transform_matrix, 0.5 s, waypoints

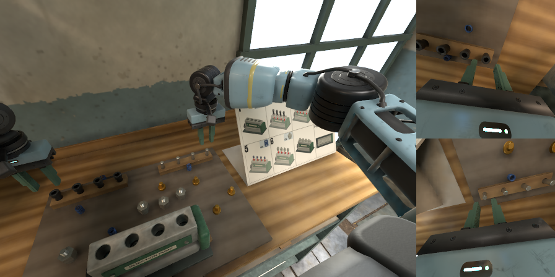R 626 -203 104, 0 0 -100, -1 100 0, 26. L 622 264 102, 0 0 -100, 0 100 0, 38. Base. Head -22 39. Camera 196 -33 486, 72 -30 -63, -38 -92 0
right matrix: -1.000 -0.011 -0.002 0.626 -0.011 1.000 0.003 -0.203 0.002 0.003 -1.000 0.104; gripper: 0.026
left matrix: -1.000 -0.002 -0.003 0.622 -0.002 1.000 -0.001 0.264 0.003 -0.001 -1.000 0.102; gripper: 0.038
base: 0.000 0.000 0.000
head: -0.391 0.683

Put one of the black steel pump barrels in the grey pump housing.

right matrix: -1.000 -0.010 0.000 0.625 -0.010 1.000 0.004 -0.203 0.000 0.004 -1.000 0.099
left matrix: -1.000 -0.002 -0.002 0.621 -0.002 1.000 -0.001 0.264 0.002 -0.001 -1.000 0.098
head: -0.368 0.692
